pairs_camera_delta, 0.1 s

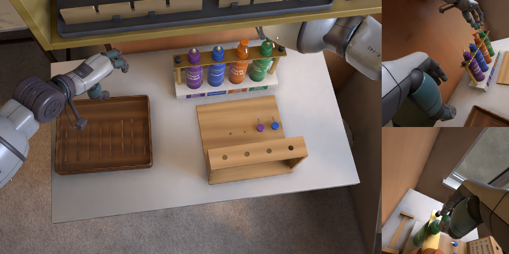R 230 -269 1074, 4 34 94, 100 0 -4, 13, tips 22 42 153, 30 74 154, 6 76 154. L -217 -130 1031, 18 8 98, -54 84 3, 67, tips 22 -14 153, 30 -102 155, 6 -102 154. Base. Camera 1195, 0 -34 -94

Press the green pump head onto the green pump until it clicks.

R: position x=+0 y=+2 z=+7 rotation rx=+0.0 ry=+0.0 rz=+0.0 grip=-13 thumb thumb_x=+3 thumb_y=+34 thumb_z=-14 index index_x=-1 index_y=-23 index_z=-10 middle middle_x=+1 middle_y=-14 middle_z=-6 | L: position x=+0 y=+0 z=+0 thumb thumb_x=+0 thumb_y=+0 thumb_z=+0 index index_x=+0 index_y=-1 index_z=+0 middle middle_x=+0 middle_y=-1 middle_z=+0 | base forward=+0 left=+0 turn_left=+0.0
